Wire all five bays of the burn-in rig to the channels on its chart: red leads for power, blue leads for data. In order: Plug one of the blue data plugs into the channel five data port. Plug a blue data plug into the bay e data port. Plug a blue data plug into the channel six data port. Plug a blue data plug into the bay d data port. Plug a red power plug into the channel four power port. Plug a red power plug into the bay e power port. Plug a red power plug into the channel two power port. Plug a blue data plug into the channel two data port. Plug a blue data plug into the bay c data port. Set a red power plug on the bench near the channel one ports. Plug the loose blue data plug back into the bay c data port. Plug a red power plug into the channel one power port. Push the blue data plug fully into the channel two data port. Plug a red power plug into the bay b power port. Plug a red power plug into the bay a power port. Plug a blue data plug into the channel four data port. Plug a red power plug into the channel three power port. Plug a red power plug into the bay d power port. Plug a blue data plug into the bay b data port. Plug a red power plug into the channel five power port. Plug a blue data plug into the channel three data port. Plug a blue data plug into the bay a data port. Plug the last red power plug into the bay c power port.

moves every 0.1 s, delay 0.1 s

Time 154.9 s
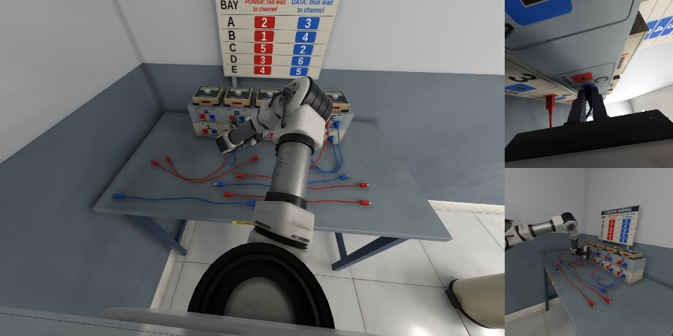C550 R526605408582500558499400501012e529544332 E505550

R500501497
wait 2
R500501500
R500501502
R500501504
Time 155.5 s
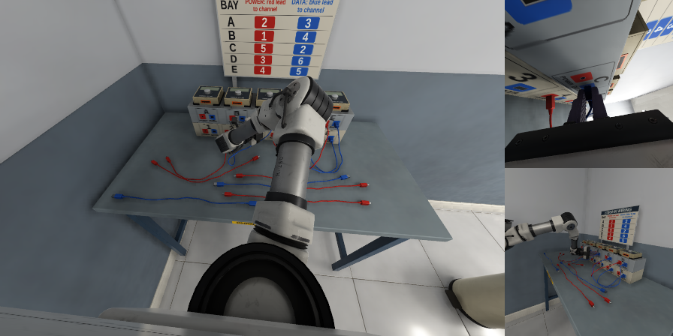C550 R526605408582500558499400501012e529544332 E505550

R500501506
hold
R501501506
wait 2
R501501503
R500501500
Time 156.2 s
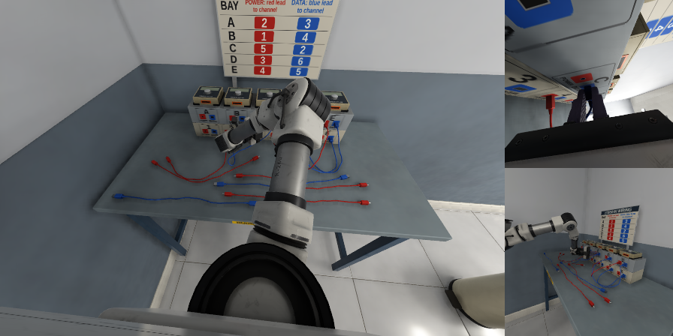C550 R526605409583500556499400501012e529544333 E505550

R500501499
hold
hold
R500501500499500500516
